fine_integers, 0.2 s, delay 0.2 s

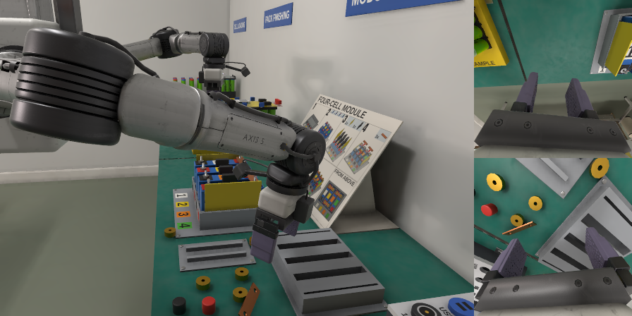R 518 -395 839, -11 6 -99, 64 77 -3, 94. L 460 199 988, 0 0 -100, -20 -98 0, 46. Base. Camera 367 -904 1164, 15 94 -32, 99 -15 2
51843,-39481,83888,-10325,-28386,-256,9400,45977,19938,98843,31247,-3183,48,4595,0,0,0

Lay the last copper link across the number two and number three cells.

51780,-45057,81971,-7516,-28986,-475,9400,45986,19932,98919,31255,-3186,48,4595,-6,-1,1
